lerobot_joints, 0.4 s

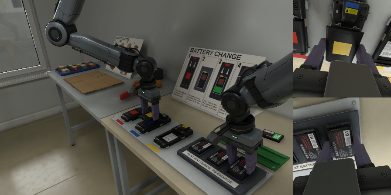R joints 11 50 -69 106 -36 -56 95, 240 -232 51, 12 -4 -99, 18 -98 6, 45. L joints -35 24 -28 112 -4 -71 50, 148 175 57, 0 0 -100, 18 -98 0, 66. Torso joints 653. Base. Camera -183 -577 489, 36 85 -40, 90 -42 -8
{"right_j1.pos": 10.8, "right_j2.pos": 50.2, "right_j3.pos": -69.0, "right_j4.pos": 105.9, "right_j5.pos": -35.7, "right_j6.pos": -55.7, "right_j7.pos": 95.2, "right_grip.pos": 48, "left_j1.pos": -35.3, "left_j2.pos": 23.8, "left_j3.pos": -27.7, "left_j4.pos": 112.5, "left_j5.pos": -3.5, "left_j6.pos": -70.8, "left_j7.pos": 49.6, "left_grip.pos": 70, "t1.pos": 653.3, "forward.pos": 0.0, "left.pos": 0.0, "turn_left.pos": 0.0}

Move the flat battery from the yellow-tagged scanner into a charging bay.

{"right_j1.pos": 10.9, "right_j2.pos": 50.0, "right_j3.pos": -71.0, "right_j4.pos": 104.8, "right_j5.pos": -30.3, "right_j6.pos": -55.6, "right_j7.pos": 91.8, "right_grip.pos": 37, "left_j1.pos": -35.3, "left_j2.pos": 23.8, "left_j3.pos": -27.7, "left_j4.pos": 112.5, "left_j5.pos": -3.5, "left_j6.pos": -70.8, "left_j7.pos": 49.6, "left_grip.pos": 60, "t1.pos": 653.3, "forward.pos": 0.0, "left.pos": 0.1, "turn_left.pos": 0.0}
